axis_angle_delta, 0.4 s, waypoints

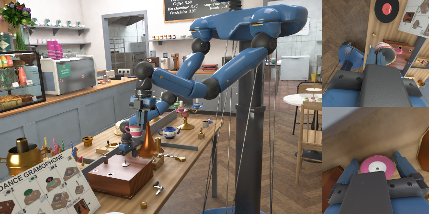R 543 -387 15, 0 0 -100, -96 -29 0, 94. L 718 103 391, 12 -2 -99, 50 -86 8, 6. Base. Camera 1233 994 709, -55 -80 -23, -82 58 -5

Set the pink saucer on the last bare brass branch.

right position: -0.6 1.7 -0.1; rotation: -0.51 -0.82 0.26 0.1
left position: 0.0 0.0 0.0; gripper: 0.4
base: 0.0 0.0 0.0
